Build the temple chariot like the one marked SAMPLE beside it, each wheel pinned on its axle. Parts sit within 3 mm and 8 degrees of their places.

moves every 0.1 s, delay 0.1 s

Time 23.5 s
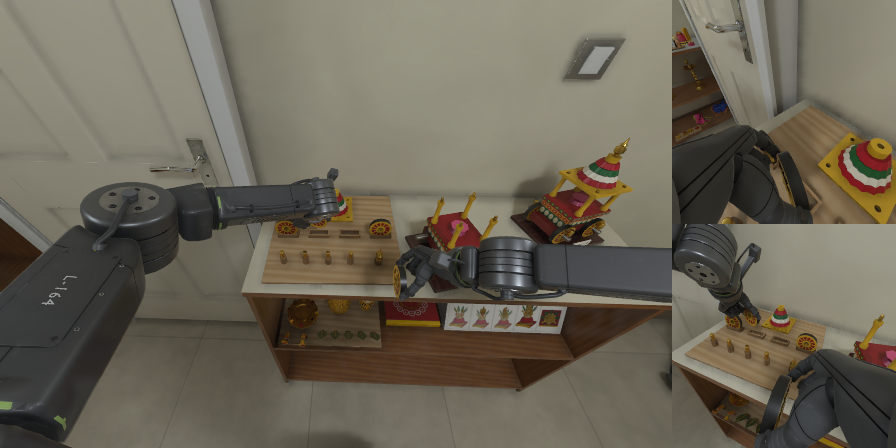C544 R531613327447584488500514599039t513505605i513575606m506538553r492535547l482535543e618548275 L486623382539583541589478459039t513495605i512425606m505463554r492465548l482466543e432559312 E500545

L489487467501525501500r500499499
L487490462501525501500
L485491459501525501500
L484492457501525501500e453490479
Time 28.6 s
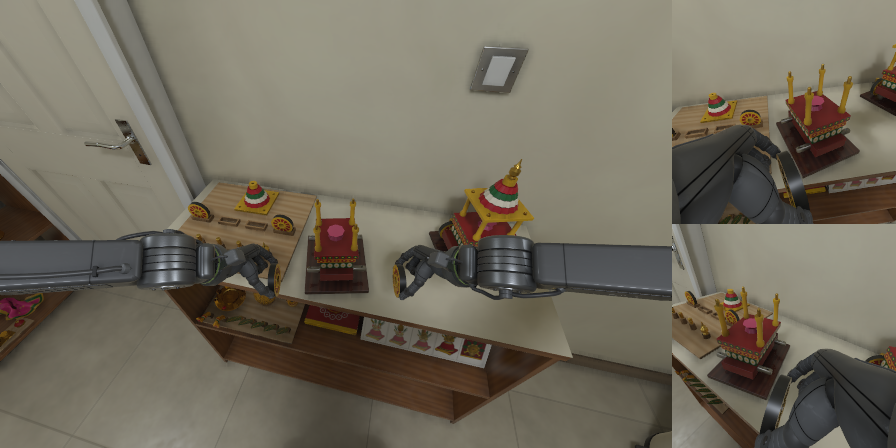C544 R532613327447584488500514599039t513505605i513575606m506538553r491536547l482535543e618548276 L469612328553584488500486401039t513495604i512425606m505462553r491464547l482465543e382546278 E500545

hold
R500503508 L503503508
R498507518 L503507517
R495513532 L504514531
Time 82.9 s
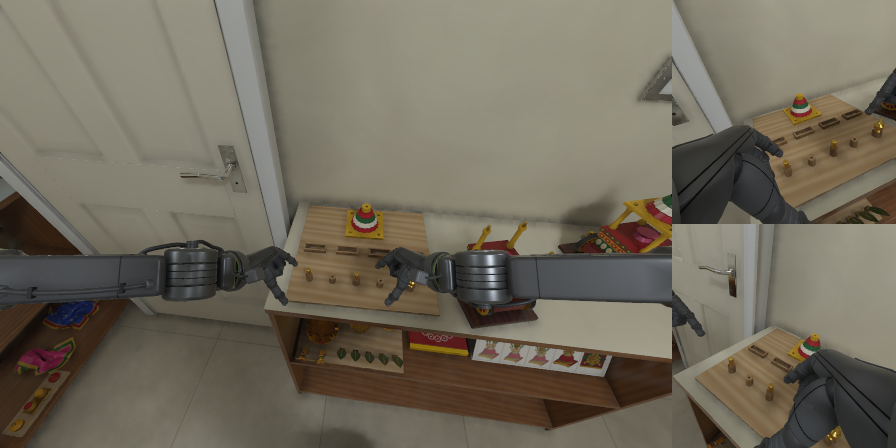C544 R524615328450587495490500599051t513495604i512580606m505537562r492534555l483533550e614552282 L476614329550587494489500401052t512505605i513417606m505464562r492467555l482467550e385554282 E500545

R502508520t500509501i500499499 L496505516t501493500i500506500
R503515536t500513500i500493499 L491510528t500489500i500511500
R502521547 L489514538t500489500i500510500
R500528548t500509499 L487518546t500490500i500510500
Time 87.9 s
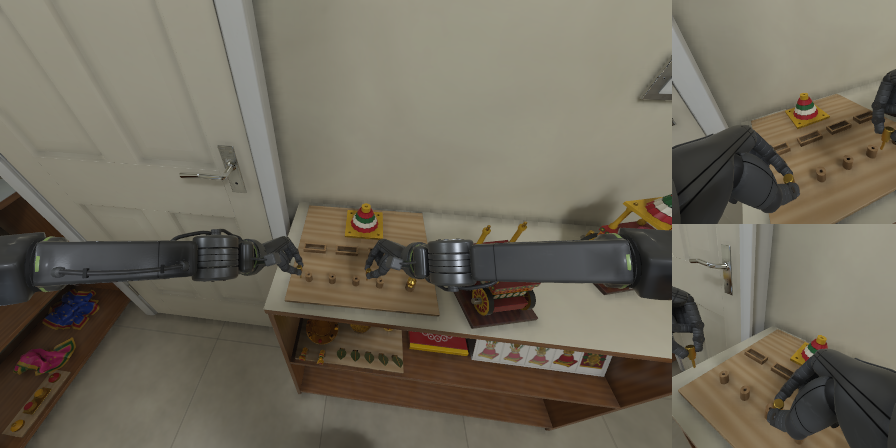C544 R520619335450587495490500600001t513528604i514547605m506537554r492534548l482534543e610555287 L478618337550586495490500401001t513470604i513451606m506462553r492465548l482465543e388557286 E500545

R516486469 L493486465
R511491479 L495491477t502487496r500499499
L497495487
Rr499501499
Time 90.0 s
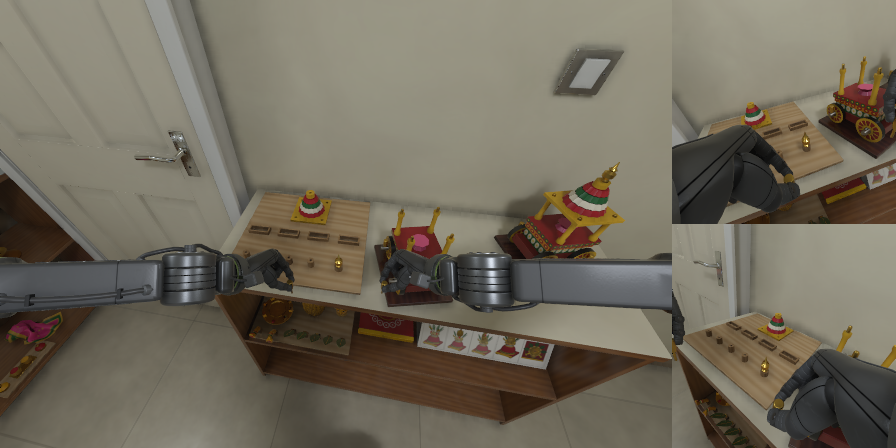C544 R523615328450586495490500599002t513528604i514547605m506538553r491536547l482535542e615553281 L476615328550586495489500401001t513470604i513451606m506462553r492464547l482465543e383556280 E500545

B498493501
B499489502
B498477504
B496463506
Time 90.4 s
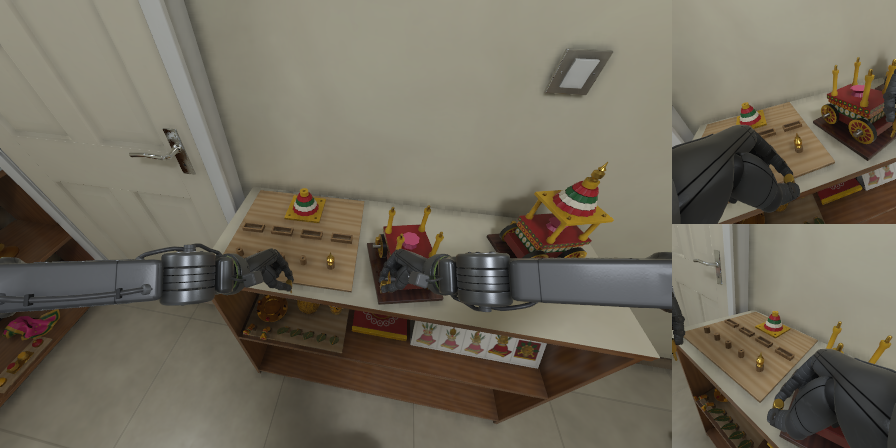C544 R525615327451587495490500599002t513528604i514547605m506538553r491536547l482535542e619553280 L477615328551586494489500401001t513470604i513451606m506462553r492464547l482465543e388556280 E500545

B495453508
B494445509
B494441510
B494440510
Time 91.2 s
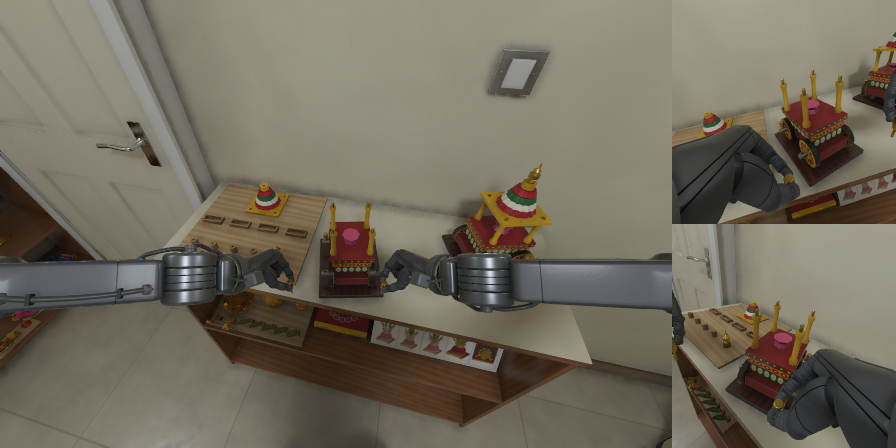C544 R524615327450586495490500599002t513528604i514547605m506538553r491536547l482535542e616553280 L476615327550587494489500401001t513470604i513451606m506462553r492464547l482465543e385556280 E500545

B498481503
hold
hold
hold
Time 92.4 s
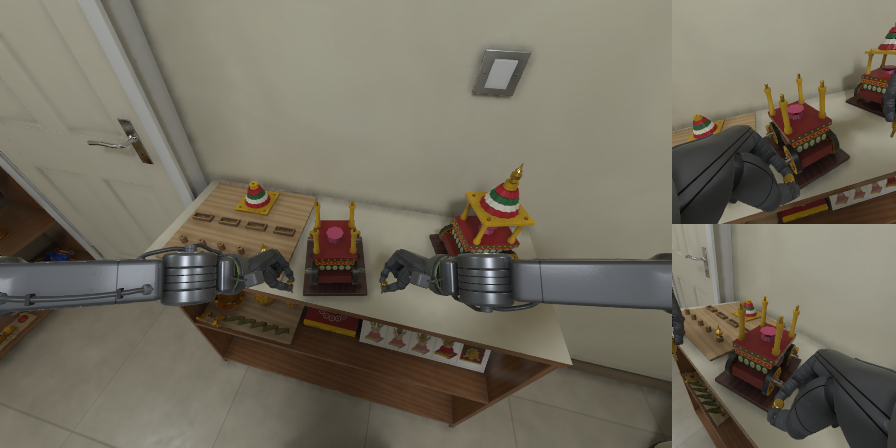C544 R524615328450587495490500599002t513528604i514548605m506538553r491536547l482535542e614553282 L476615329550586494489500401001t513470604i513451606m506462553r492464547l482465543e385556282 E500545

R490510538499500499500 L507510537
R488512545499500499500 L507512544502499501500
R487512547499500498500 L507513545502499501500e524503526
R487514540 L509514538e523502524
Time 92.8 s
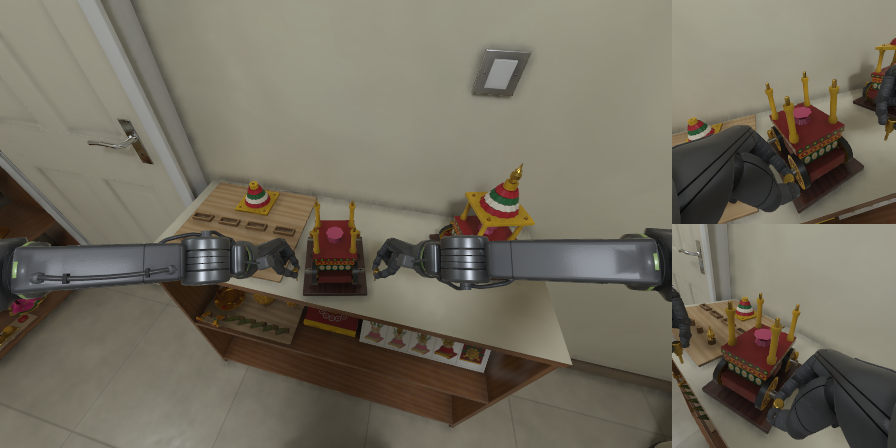C544 R520619341451587493490502599002t513528604i514548605m506538553r491536547l482535542e606553291 L478619341549587495489501401001t513470604i513451606m506462553r492464547l482465543e391557289 E500545

R486514530500500499500 L510515529
R487514519 L511514518
R489512510 L510513509
R493508504 L507508503
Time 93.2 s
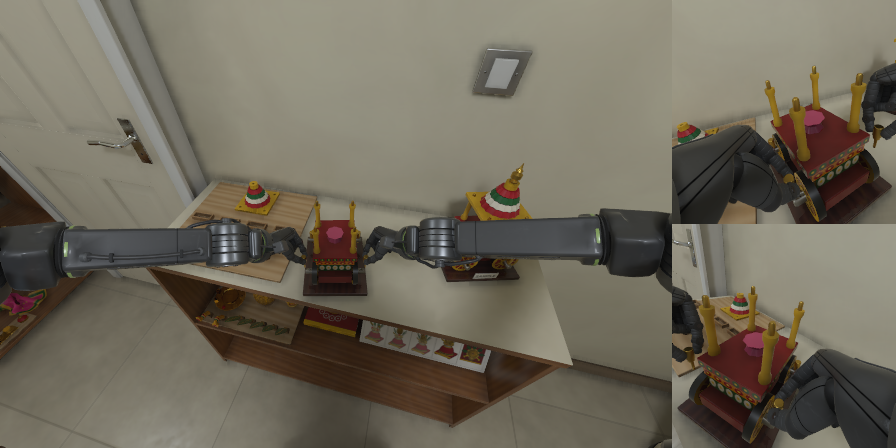C544 R516624350453588492489503599002t513528604i514548605m506538553r491536547l482535542e600555296 L482623350549587496490501401001t513470604i513451606m506462553r492464547l482465543e397559294 E500545

hold
hold
L501500499501500500500
hold
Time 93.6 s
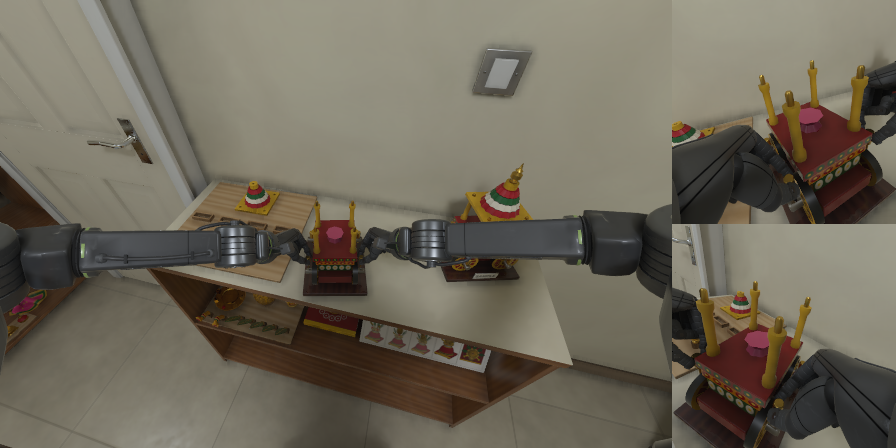C544 R515625351452588493489502599002t513528604i514548605m506538553r491536547l482535542e599556297 L483625351549587496490502401001t513470604i513451606m506462553r492464547l482465543e397560295 E500545

hold
hold
R500501498t503513496 L500500499
R501502498 L500501499501500501500
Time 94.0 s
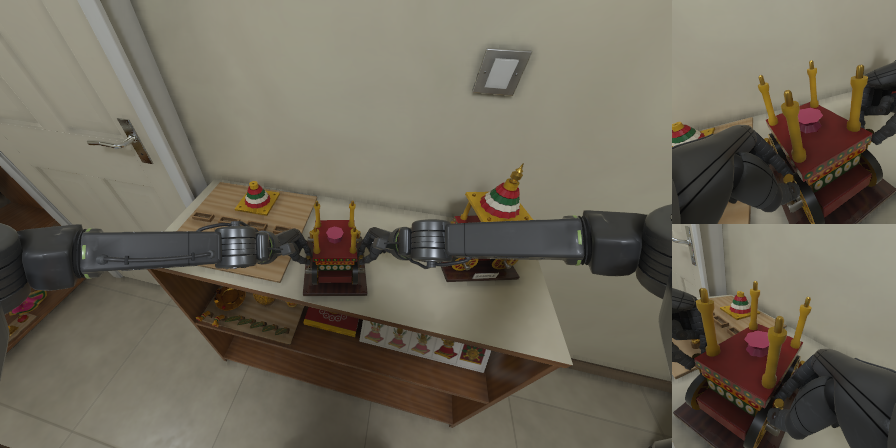C544 R515625351453588493489502599002t513529604i514548605m506538553r491536547l482535542e599556297 L483625351549587497490502401001t513470604i513451606m506462553r492464547l482465543e397560295 E500545

R501502499500499499500 L500502499
R501502499 L501502499
R500503499 L501503499
R500504499500500500500 L500503499
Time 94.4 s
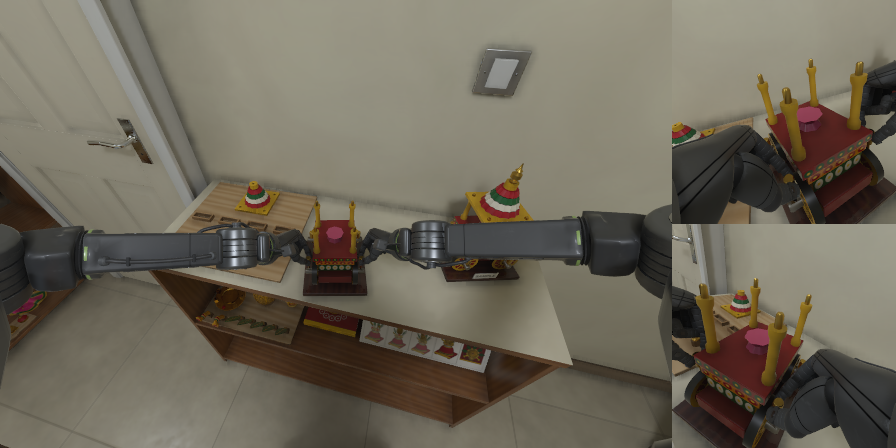C544 R515626351453588492489503599001t515529604i514548605m506538553r491536547l482535542e598556297 L483626351548588498490503401001t513470604i513451606m506462553r492464547l482465543e398561295 E500545

R500504499 L500504499
R500504499t500512496e497501502 L500504498
Re496499503
L500501499
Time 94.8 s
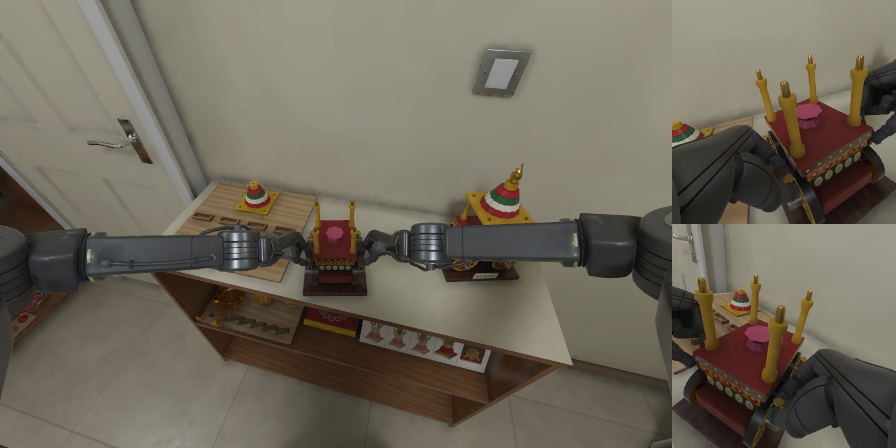C544 R515628351453588492489503599001t515529604i514548605m506538553r491536547l482535542e598557298 L483628351548588498490503401001t513470604i513451606m506462553r492464547l482465543e398562295 E500545

hold
hold
hold
hold
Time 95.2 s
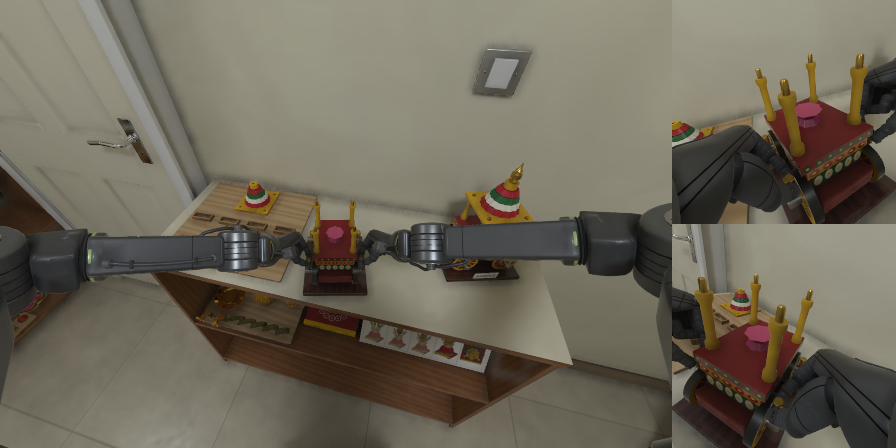C544 R515627351453588492489502599001t515529604i514548605m506538553r491536547l482535542e598556298 L483628351548588498490503401001t513470604i513451606m506462553r492464547l482465543e398562295 E500545

R500496498
R500492498
R500492499
hold
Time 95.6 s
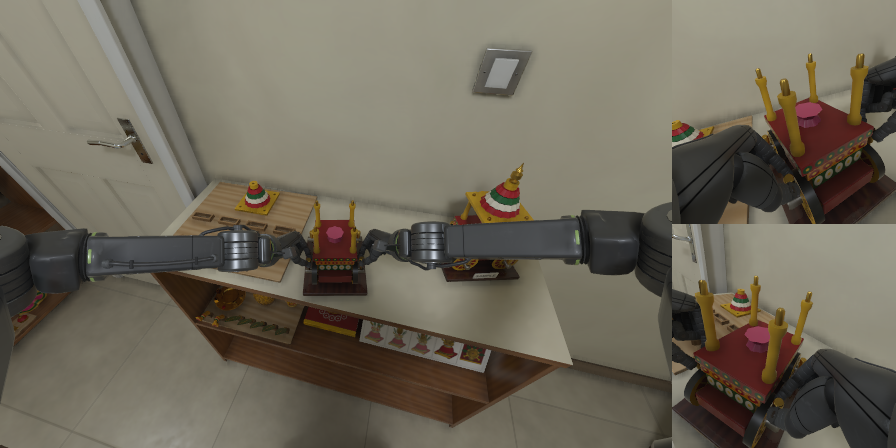C544 R515626351453588492489503599001t514529604i514548605m506538553r491536547l482535542e598555298 L483628351548588498490503401001t513470604i513451606m506462553r492464547l482465543e398562295 E500545

hold
hold
hold
R500500498504500500500
R500501497507500501500
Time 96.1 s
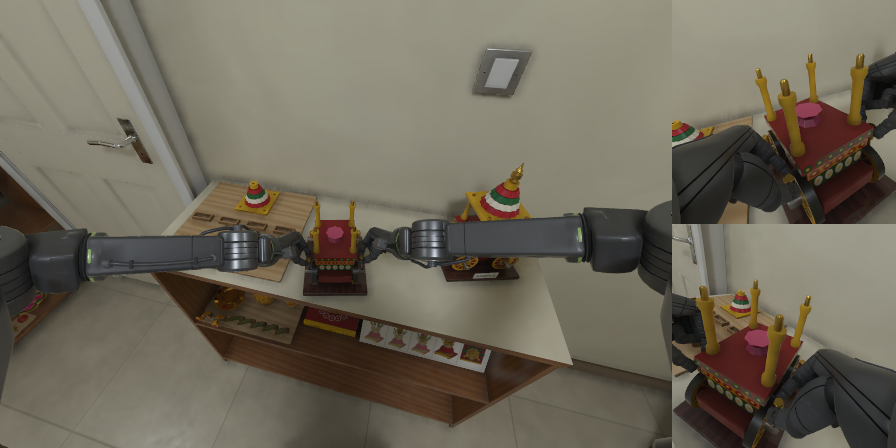C544 R515625351453588493489502599001t514529604i514548605m506538553r491536547l482535542e598555297 L483627351548588498490503401001t513470604i513451606m506462553r492464547l482465543e398562295 E500545

R500502497507500501500t499512496
R501502498
R500502499
R500504499
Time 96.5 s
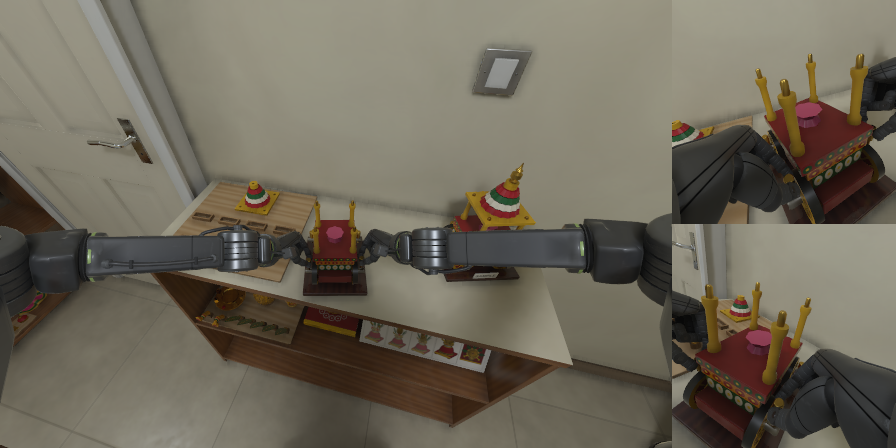C544 R515626351453588498489496599001t513529604i514548605m506538553r491536547l482535542e600559296 L483627351548588498490503401001t513470604i513451606m506462553r492464547l482465543e398562295 E500545

R500504499
R500504499
hold
hold
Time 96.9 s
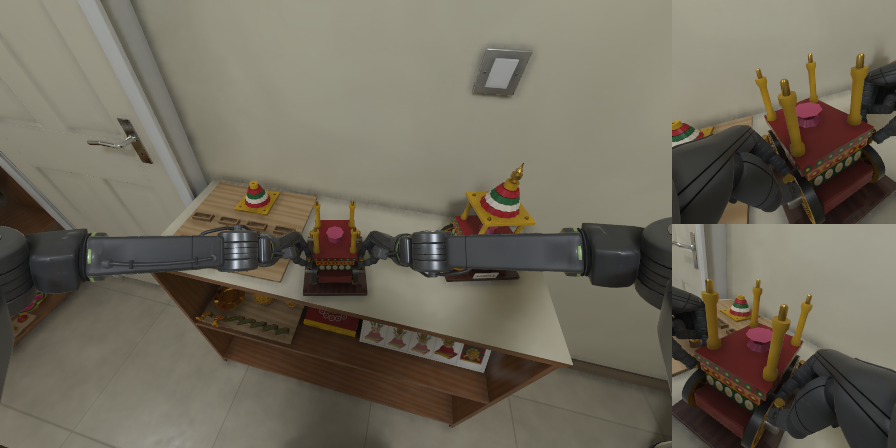C544 R515628351452588498489496599001t512529604i514548605m506538553r491536547l482535542e600560296 L483627351548588498490503401001t513470604i513451606m506462553r492464547l482465543e398562295 E500545

hold
hold
R500503499501501500500 L500503499499500500500
R499506499 L500506498
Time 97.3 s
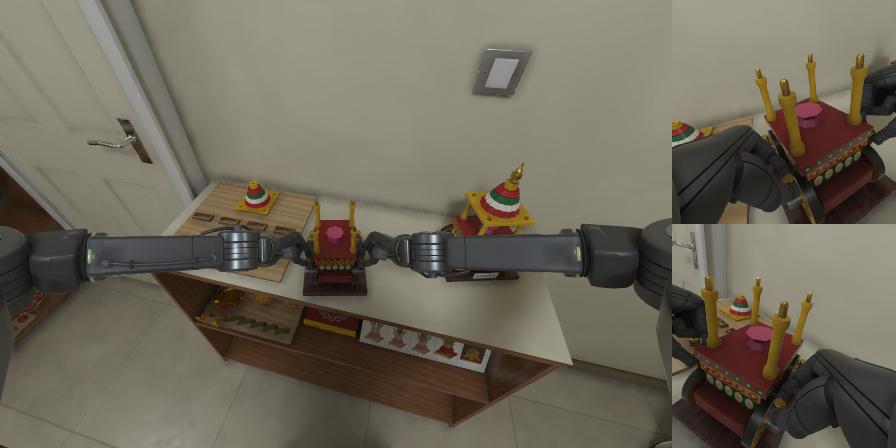C544 R515628351452588499489496599001t512529604i514548605m506538553r491536547l482535542e600560296 L483628351548588497490503401001t513470604i513451606m506462553r492464547l482465543e398562295 E500545

R500509499 L500509498
R500509500t502512496 L500510499
R500508499 L500508499
R500506499 L500506499
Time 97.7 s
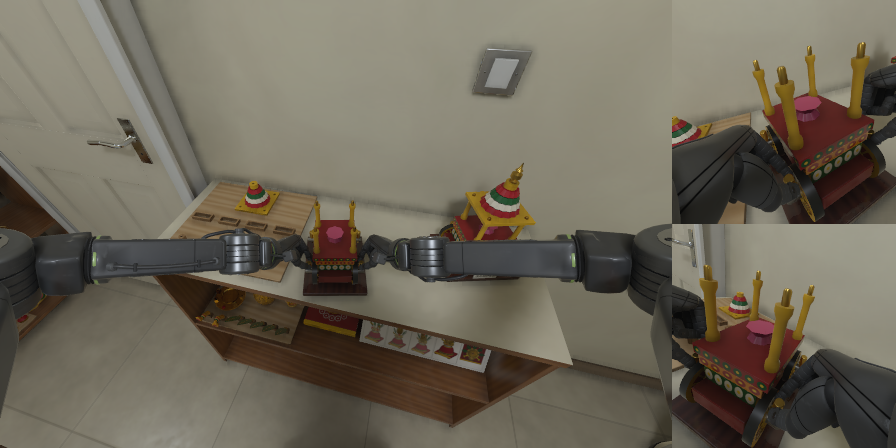C544 R515631351452588499490495599001t513529604i514548605m506538553r491536547l482535542e599563296 L483631351548588497490502401001t513470604i513451606m506462553r492464547l482465543e399564295 E500545

hold
R500502499
hold
hold
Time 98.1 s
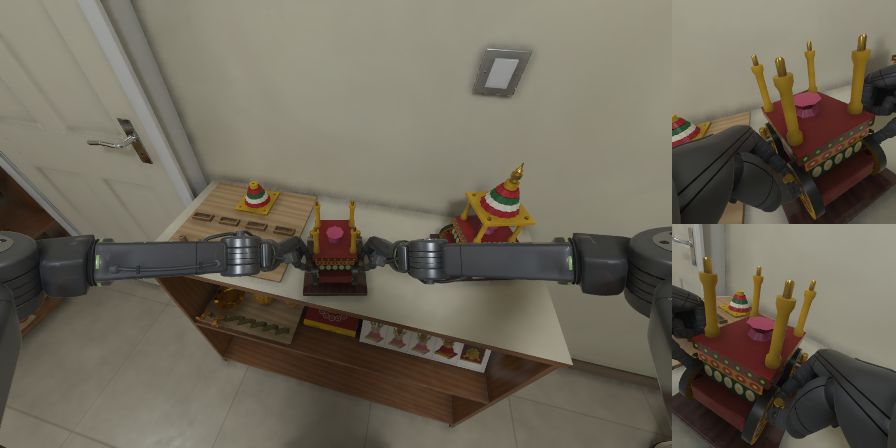C544 R515632351452588499490495599001t513529604i514548605m506538553r491536547l482535542e599564296 L483632351548588497490502401001t513470604i513451606m506462553r492464547l482465543e399565295 E500545

L500500499
Rt500509497i501491497 Lt502490497i502510496
R500500499500499500500t500503499i500497499 Lt501497499i501504499
Rt500499500i500501500 L500500499500499500500t500501500i500499500
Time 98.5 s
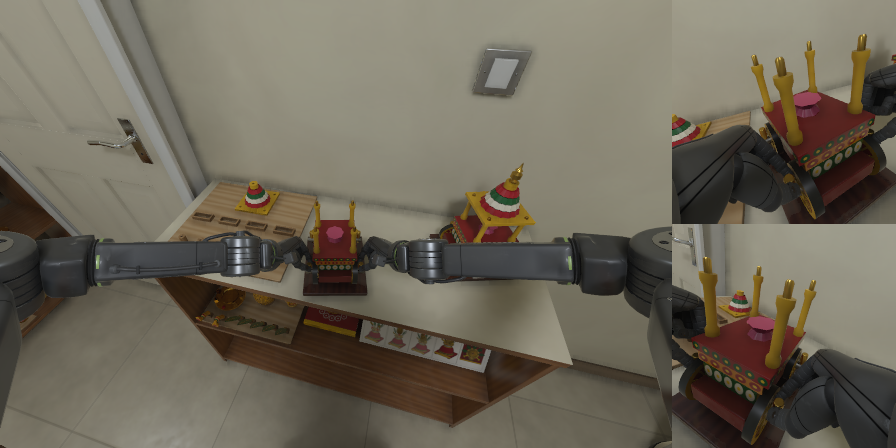C544 R515632351452588499489495599002t513529604i513549605m506538553r491536547l482535542e599564296 L483632351548588497490502401002t513470605i514451606m506462553r492464547l482465543e399565295 E500545

R500500499500498500500t500499500i500501500 L500500499500498500500t500501500
R500500499500498500500t500498500i500502500 Lt500502500i500498500
R500500499500498500500t500498500i500502500 L500499499500498500500t500502500i500498500
R501498499500498500500t500494500i500507500m500500501r500499501l500499501 L499498499t500505500i499494500m500500501r500501501l500501501
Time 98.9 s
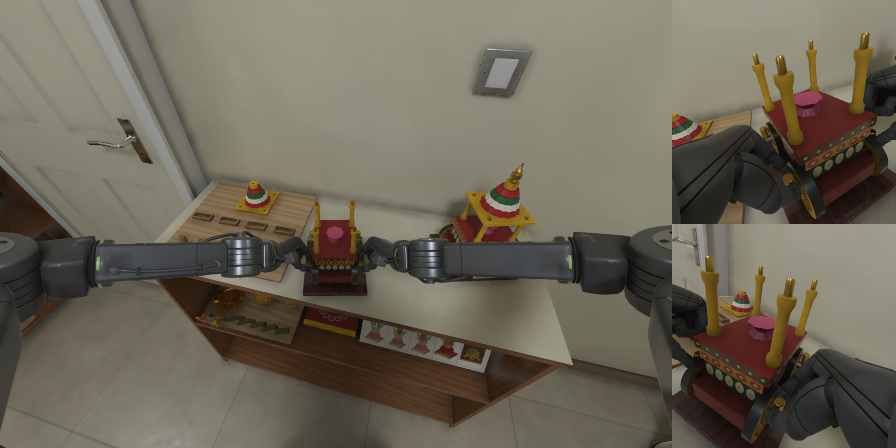C544 R515632351452588498487495599006t513526604i513551605m506538553r491536547l482535542e599563296 L483632351548588498492502400005t513473605i513448606m506462553r492464547l482465543e399565295 E500545

R506493499500500500500t500494500i500507500m500501503r500500503l501498502 L494494498t500507500i499493500m500499503r500502503l500500502
R512487499i499506500m500500504r500499504l500499503 L488489499500501500500m500501505r500501505l500501503
R517479499500502500500m499500505r500497504l500499503 L484480499500502500500m500503505l501502505
R518471497500503500500m499499504r500498503l500499505 L482472497m500501505r500500502e487475492
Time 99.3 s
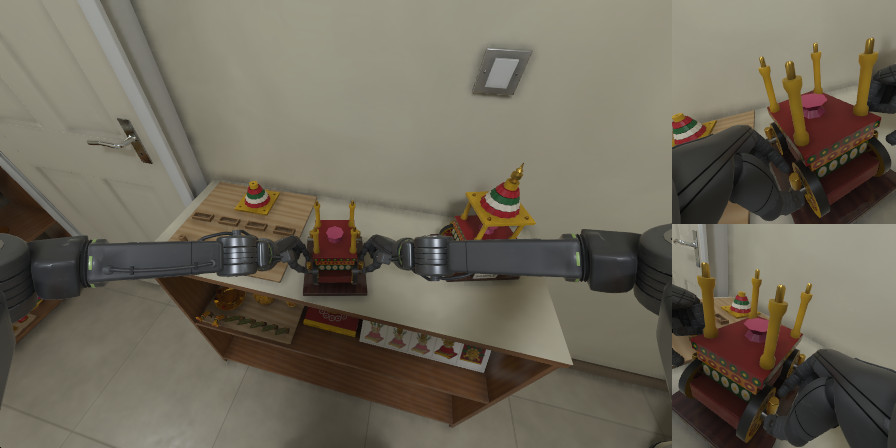C544 R518629351452588498487495599015t513521604i513558606m505538557r491534551l482534545e602560294 L480629351548588497491502400014t513479605i513442606m506463558r492466551l482466546e396563293 E500545

R517464489500507499500r500499504 L484464489500498500500m500500504r500500502l500500502e484475488
R515461477499511499500m500500502r500501503 L486461479500493501500l500500502e482479484
R513467464498515498500m500500502r500500502 L490467466499487502500r500500502e481487482
R512476454497519498500r500500501l501500501e517494482 L492475457499483502500
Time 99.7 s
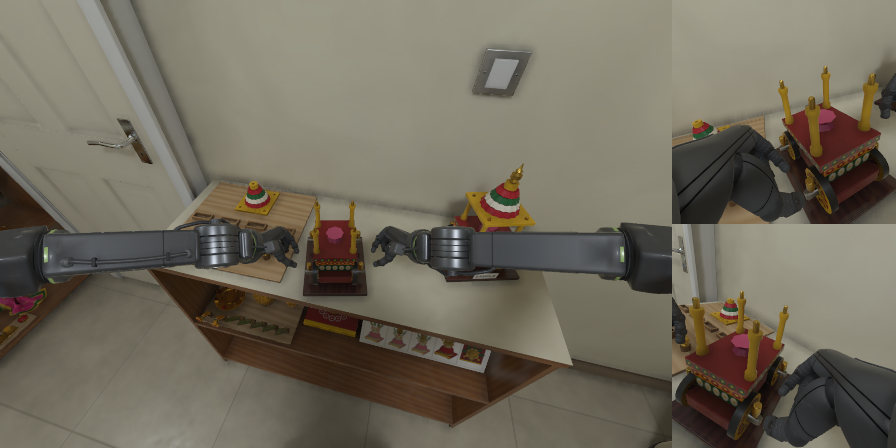C544 R523618346453588502498496600015t513520604i513559606m505537560r491534555l482533549e608555289 L475618346547588500497501400015t513480605i513441606m506464562r492466554l482467550e390556288 E500545

R510483451497520498500e513498486 L494483453499481502500r500500502
R509487452497520498500m500500501 L494487454499481502500m499500501
R507491460497517498500 L495491461499483502500
R506494470498513498500 L497493470499487502500
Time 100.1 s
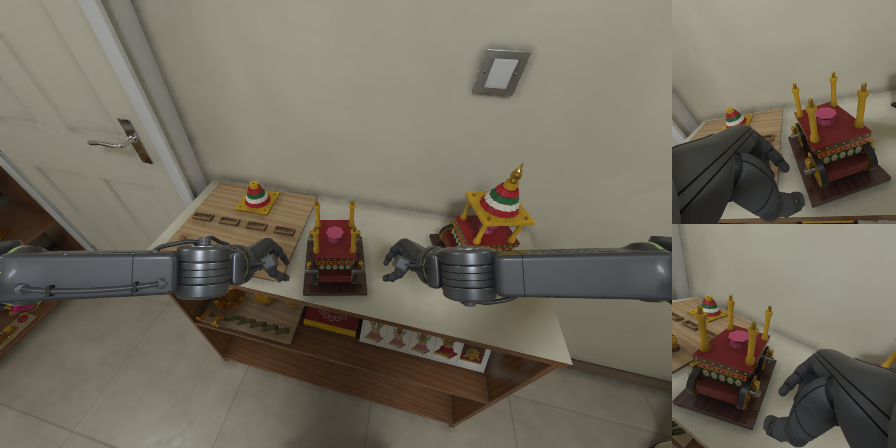C544 R527613331456590509520499598015t513520604i513559606m505537561r491534555l482533550e612554285 L473613332544589509518501402015t513480605i513441606m505464562r492466555l482467550e387557285 E500545

R504497481499508499500m500500501 L498497482499492501500
L500498491
hold
hold
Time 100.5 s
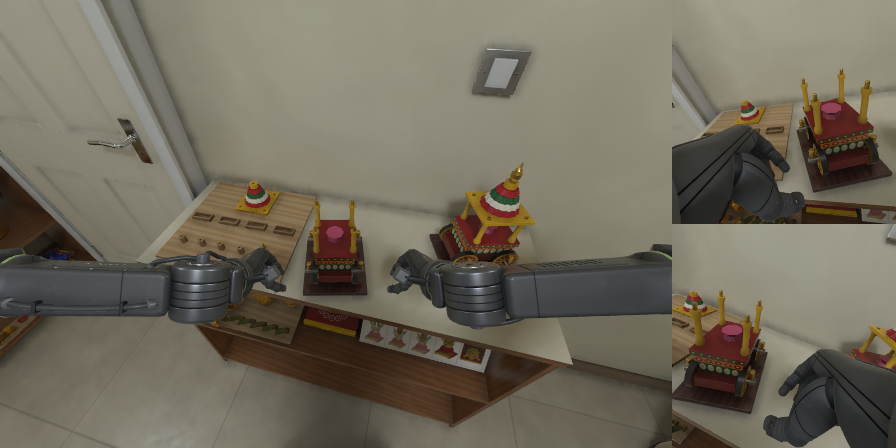C544 R528612327458590512526500596015t513520604i513559606m505537562r491534555l482533550e612555285 L472612328543590511525500403015t513480605i513441606m505464562r492466555l482467550e387557285 E500545

hold
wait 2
B500503499
B501513496
B503527491
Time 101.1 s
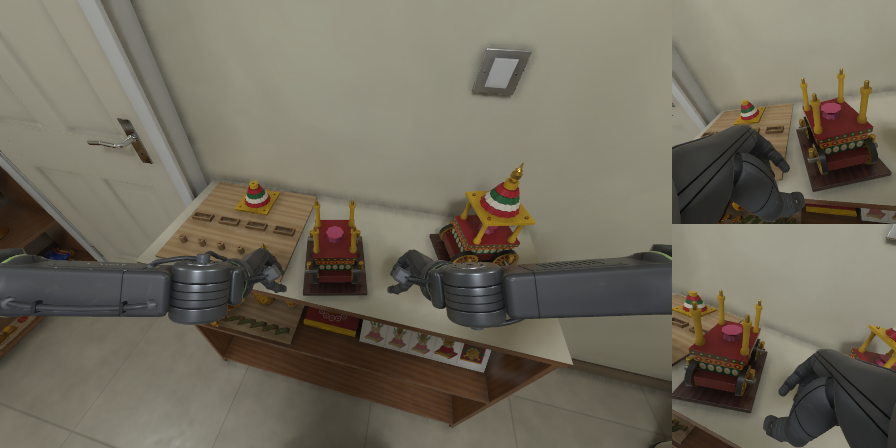C544 R527612327458590512526500596015t513520604i513559606m505537562r491534555l482533550e610555284 L472612328543590511525500403015t513480605i513441606m505464562r492466555l482467550e385557285 E500545

B504540487
B505550484
B506557482
R499499499 B506559481
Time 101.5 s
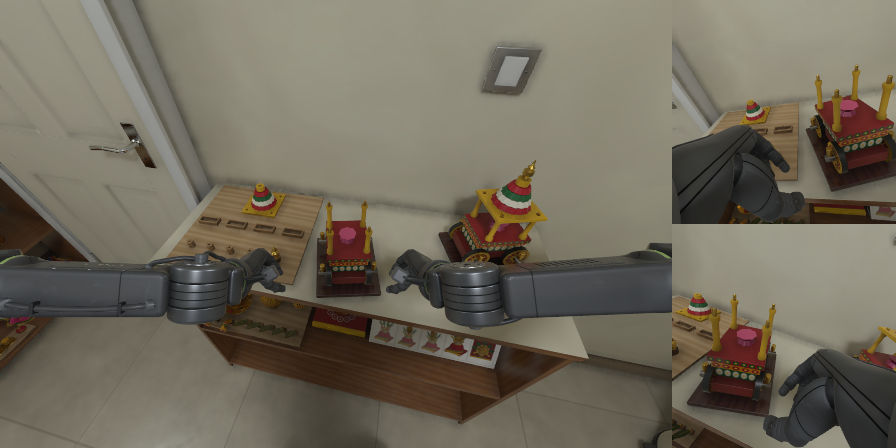C544 R527612327458590512526500596015t513520604i513559606m505537562r491534555l482533550e608555285 L472612328543590511525500403015t513480605i513441606m505464562r492466555l482467550e383557286 E500545

B506557481
B505551483
B504542486
B503530490
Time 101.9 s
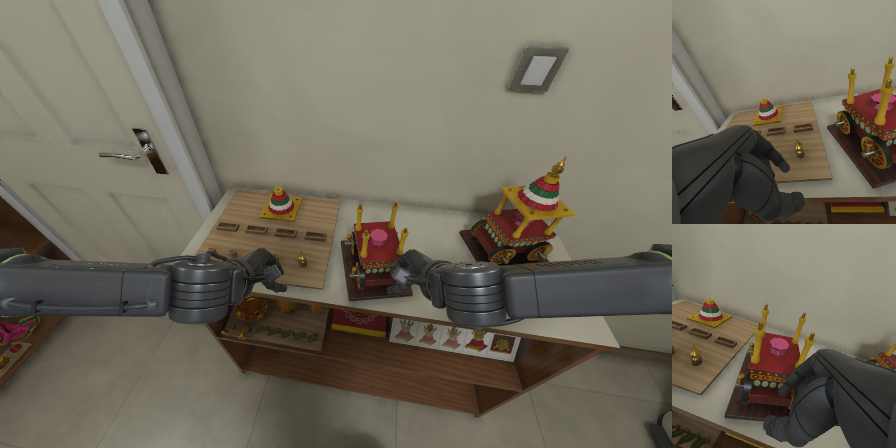C544 R528612327458590512526500596015t513520604i513559606m505537562r491534555l482533550e611555284 L473612328543590511525500403015t513480605i513441606m505464562r492466555l482467550e386557285 E500545

B502516495
B502508498
B504512496
B507526492
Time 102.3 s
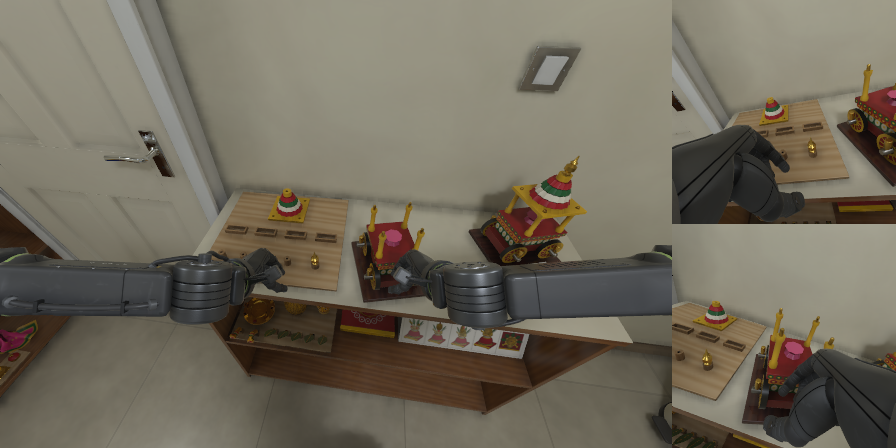C544 R528612327458590512526500596015t513520604i513559606m505537562r491534555l482533550e611555285 L473612328543590511525500403015t513480605i513441606m505464562r492466555l482467550e386557286 E500545

B511540488
B514550485
B517556483
B517558482
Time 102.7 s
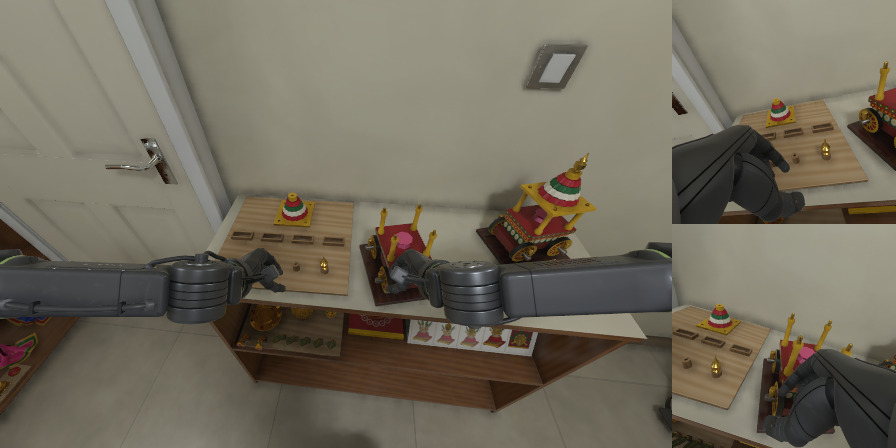C544 R527612327458590512526500596015t513520604i513559606m505537562r491534555l482533550e609555286 L472612328543590511525500403015t513480605i513441606m505464562r492466555l482467550e384557286 E500545

L503499499 B517556482
B515550484
B512541487
B509530491
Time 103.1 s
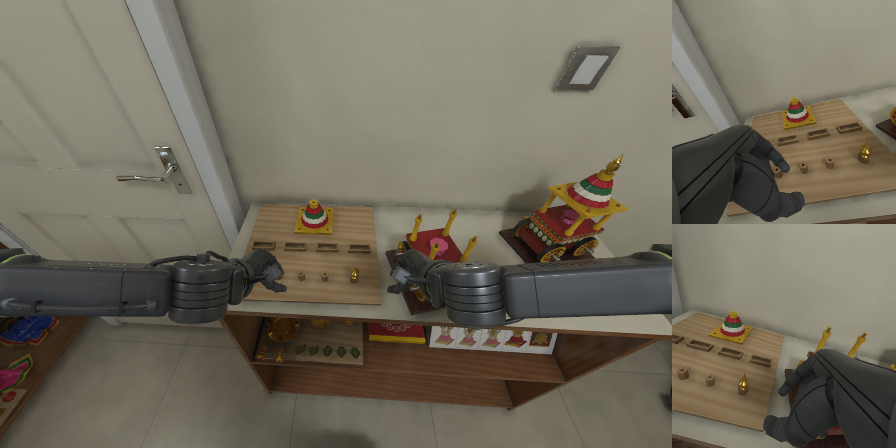C544 R528612327458590512526500596015t513520604i513559606m505537562r491534555l482533550e611555284 L473612327543590511525500403015t513480605i513441606m505464562r492466555l482467550e386557285 E500545

B505517495
hold
hold
hold
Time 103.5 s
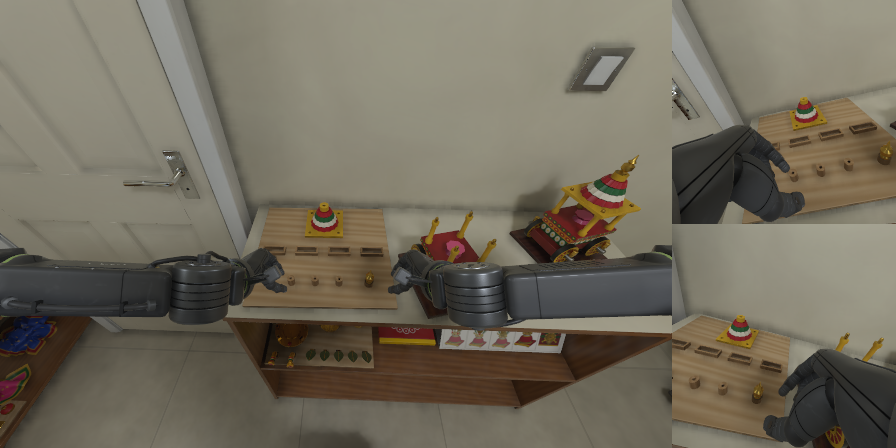C544 R528612326458590512526500596015t513520604i512559606m505537562r491534555l482533550e614555284 L473612327543590511525500403015t513480605i513441606m505464562r492466555l482467550e388557285 E500545

hold
hold
hold
hold
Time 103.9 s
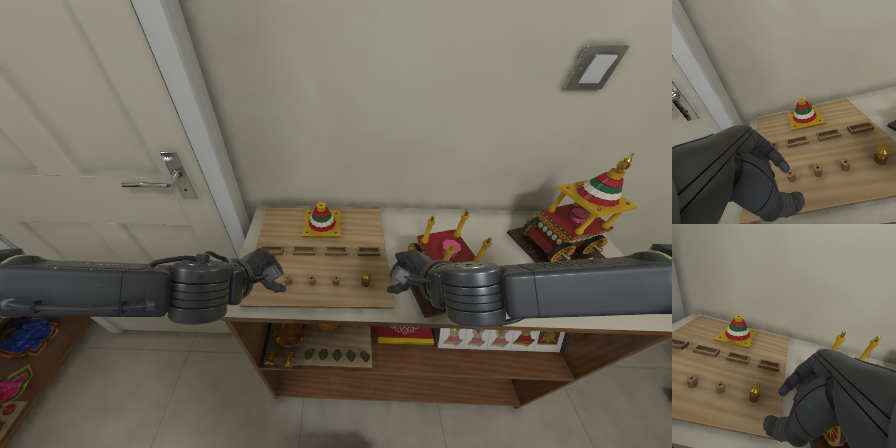C544 R528612327458590512526500596015t513520604i513559606m505537562r491534555l482533550e612555285 L472612328543590511525500403015t513480605i513441606m505464562r492466555l482467550e387557285 E500545

hold
hold
hold
hold
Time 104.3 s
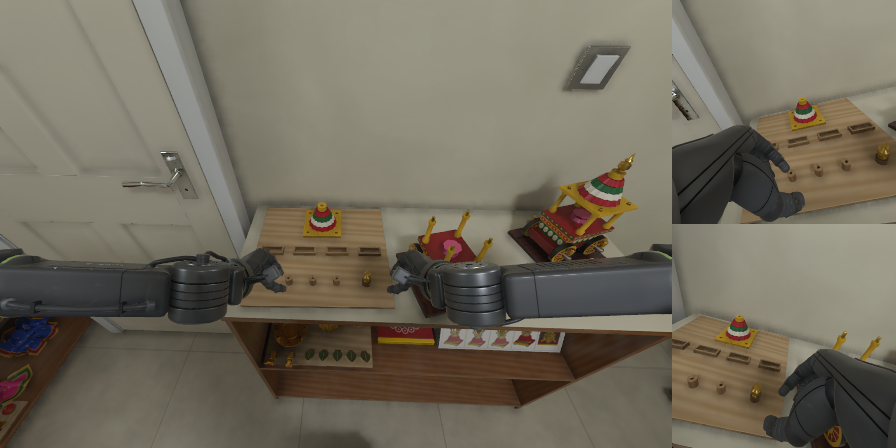C544 R527612327458590512526500596015t513520604i513559606m505537562r491534555l482533550e612555285 L472612328543590511525500403015t513480605i513441606m505464562r492466555l482467550e387557285 E500545

R500505508500497498500t499497501i500503500 L500500509t500502500i500499500
R501512518500493497500t499495501i500504500 L501500520t500507500i500493500
R502520531499488495500t500496500 L502501537
R503527541499485493500 L503502551e514496517
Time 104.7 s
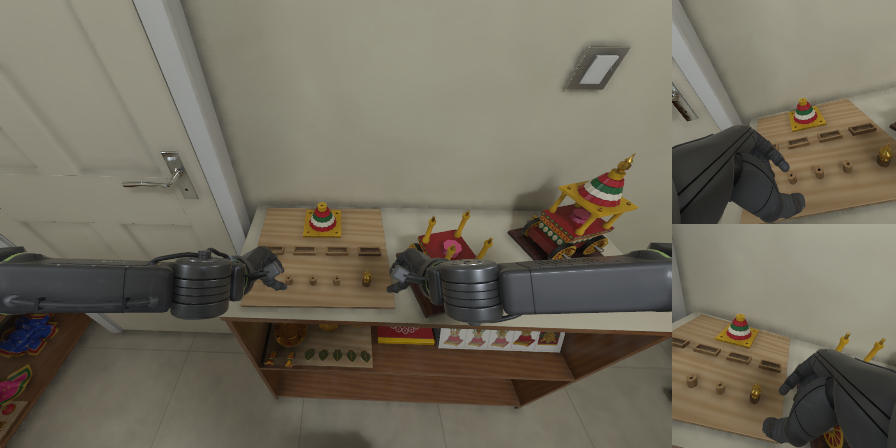C544 R528614330459591510522500598020t512517605i513562606m505537562r491534555l482533550e611555286 L473612332543590511525500403021t513484605i513437606m505464562r492466555l482467550e388557286 E500545

R504532542499486493500 L503502562e520493522
R503534538499489494500 L503501569
R502531528 L503501572
R501526518 L503501574
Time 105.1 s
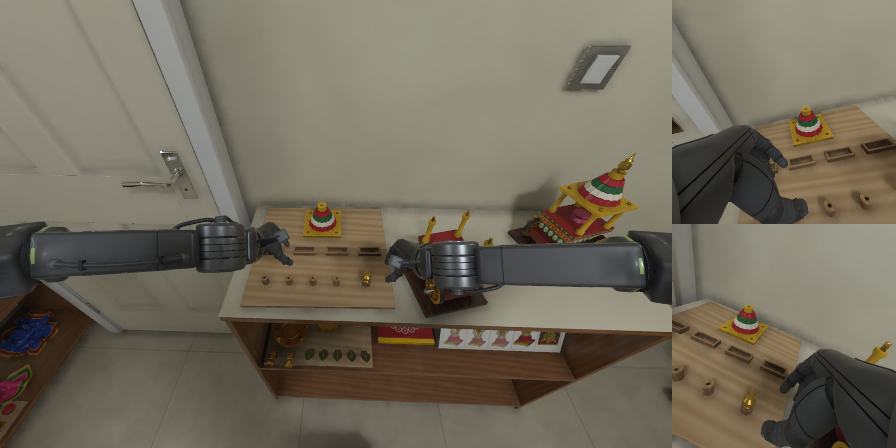C544 R529625343465594502508501600022t513516604i513563606m505537562r491534555l482533550e606556290 L474613351543590510524499403025t513487605i513434606m505464562r492466555l482467550e395556293 E500545

R501516509 L504501574501500500500e535498528
Re496504503 L504501574e541499530
L504501574e547500530
R500500499 L504502571
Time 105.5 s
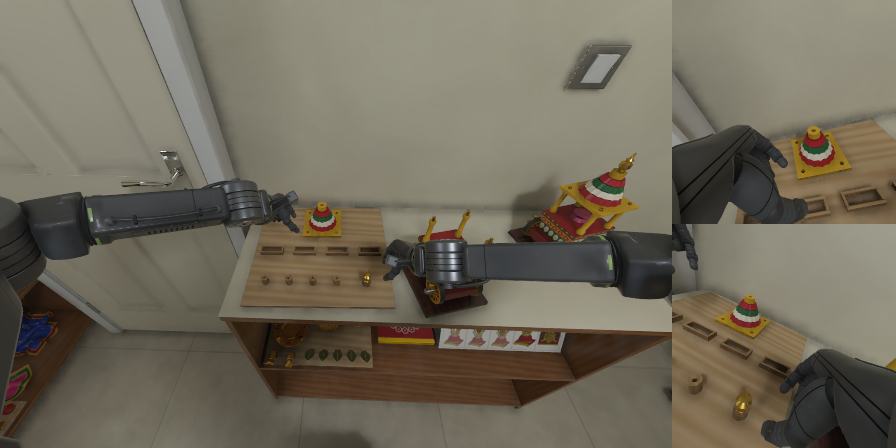C544 R529630346466594502506501600022t513516604i513563606m505537562r491534555l482533550e605558292 L475614375543590509524499403025t513487605i513434606m505464562r492466555l482467550e407555302 E500545

L507510561
L510517548
L511521531
L510521516
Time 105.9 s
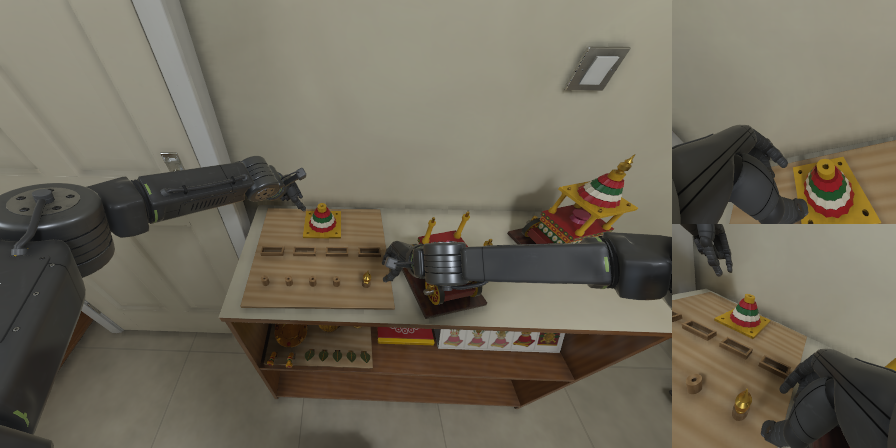C544 R529631346466594502506500600022t513516604i513563606m505537562r491534555l482533550e605559292 L477618395543590510524499403025t513487605i513434606m505464562r492466555l482467550e422560309 E500545

L506514506
L503507501
hold
hold
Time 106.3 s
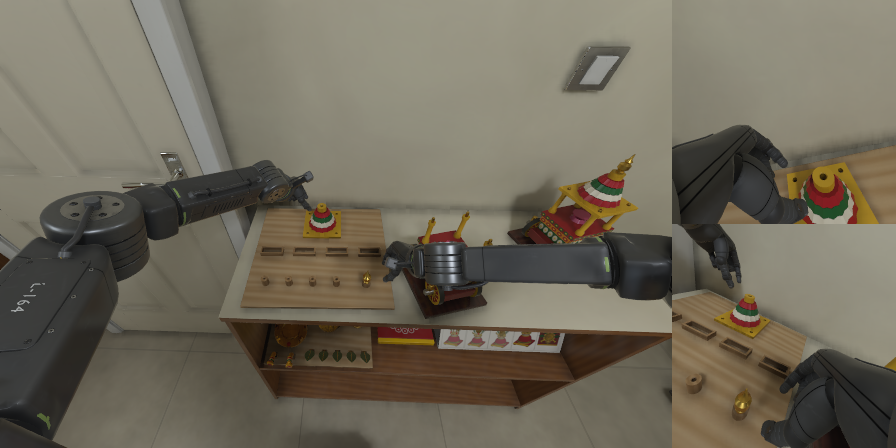C544 R529631346466594502506500600022t513516604i513563606m505537562r491534555l482533550e605559292 L479623398543590510524500403025t513487605i513434606m505464562r492466555l482467550e426562310 E500545

hold
hold
R494504500 L505503499
R489510500500499500500 L510506500
